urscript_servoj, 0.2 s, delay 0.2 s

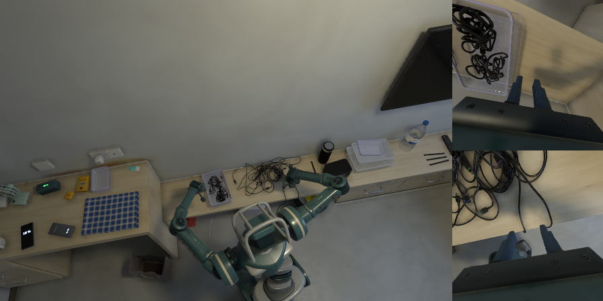R joints -1 103 -25 121 86 -60 52, 314 -427 116, 3 -2 -100, -37 -93 0, 50. L joints 100 19 -121 73 -80 56 38, 597 106 140, 23 -6 -97, 24 97 0, 22. Torso joints 115. Base. Camera -224 236 1998, 46 -21 -86, -51 -86 -7
servoj([-0.0230, 1.7971, -0.4407, 2.1165, 1.4948, -1.0391, 0.9062]) # right
rq_move(139) # right
servoj([1.7462, 0.3263, -2.1110, 1.2668, -1.4019, 0.9706, 0.6575]) # left
rq_move(203) # left
set_torso([0.115])
set_base([0.000, 0.000, 0.0000])

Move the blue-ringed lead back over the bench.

servoj([0.0212, 1.9001, -0.5524, 2.1363, 1.5612, -0.9409, 0.8633]) # right
servoj([1.7472, 0.3267, -2.1107, 1.2673, -1.4021, 0.9708, 0.6576]) # left
set_base([0.000, 0.000, -0.0001])
